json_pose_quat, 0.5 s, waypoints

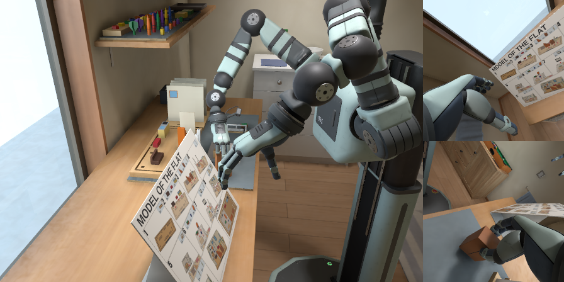R 407 -163 852, -1 0 -100, -2 100 0, 28, tips 13 18 104, 20 58 106, 5 59 105, -8 34 49. L 434 357 1105, 0 0 -100, -100 0 0, 81, tips 13 10 103, 18 -89 104, 3 -89 105, -11 -90 102. Base. Camera 560 887 1458, -9 -88 -46, -99 11 -1
{"right": {"position": [0.407, -0.163, 0.852], "rotation": [0.004, 0.011, -1.000, 0.000], "gripper": 0.028, "thumb": [0.013, 0.018, 0.104], "index": [0.020, 0.058, 0.106], "middle": [0.005, 0.059, 0.105], "ring": [-0.008, 0.034, 0.049]}, "left": {"position": [0.434, 0.357, 1.105], "rotation": [0.001, 0.707, -0.707, -0.001], "gripper": 0.081, "thumb": [0.013, 0.010, 0.103], "index": [0.018, -0.089, 0.104], "middle": [0.003, -0.089, 0.105], "ring": [-0.011, -0.090, 0.102]}, "base": [0.000, 0.000, 0.000]}

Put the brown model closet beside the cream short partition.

{"right": {"position": [0.412, -0.212, 0.889], "rotation": [0.005, -0.145, -0.989, 0.000], "gripper": 0.013, "thumb": [0.014, 0.030, 0.101], "index": [0.019, 0.051, 0.104], "middle": [0.005, 0.054, 0.103], "ring": [-0.008, 0.035, 0.047]}}
